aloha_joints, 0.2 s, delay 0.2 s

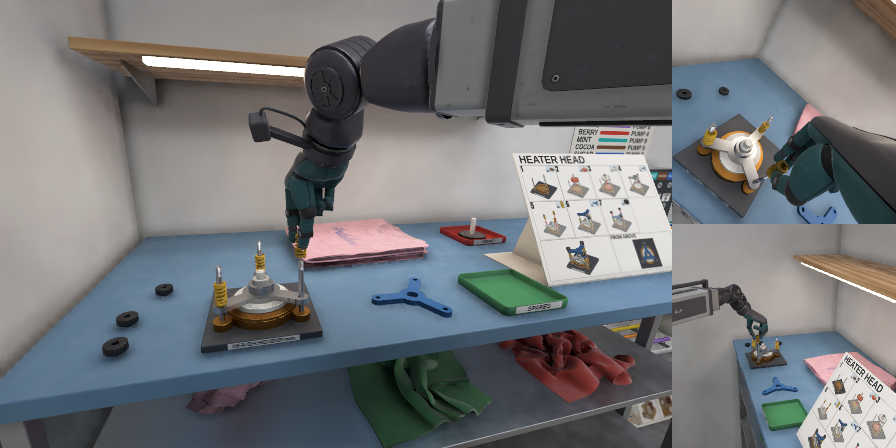R joints -44 89 23 -22 -59 41, 515 391 149, -1 3 -100, 99 17 0, 11, tips 15 35 122, 24 61 123, 6 60 123, -8 30 67, -17 31 59. Torso joints 715. Base. Camera 72 425 291, 95 -18 -26, -18 -98 2
[-0.769, 1.560, 0.023, -0.377, -1.027, 0.723, 0.11, 0.015, 0.035, 0.122, 0.024, 0.061, 0.123, 0.006, 0.060, 0.123, -0.008, 0.030, 0.067, -0.017, 0.031, 0.059, 0.715, 0.000, 0.000, 0.000]

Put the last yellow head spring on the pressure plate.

[-0.768, 1.542, 0.023, -0.380, -1.010, 0.731, 0.00, 0.015, 0.041, 0.120, 0.023, 0.059, 0.122, 0.006, 0.057, 0.122, -0.008, 0.030, 0.065, -0.016, 0.031, 0.061, 0.715, 0.000, 0.000, 0.000]
